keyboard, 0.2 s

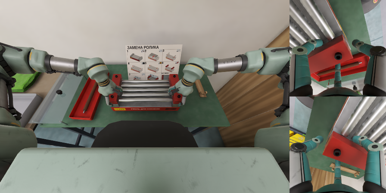R 210 513 320, 0 100 3, 0 -3 100, 85, tips 0 -50 147, 44 26 147, -44 26 147. L -200 514 319, 0 100 2, 0 2 -100, 86, tips 0 50 146, 44 -26 147, -45 -26 147. Base. Head 0 57. Camera 659, 0 84 54, 100 0 0

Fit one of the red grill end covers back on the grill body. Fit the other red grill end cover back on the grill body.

R> thumb 0 -1 0 L> x1 thumb 0 0 1
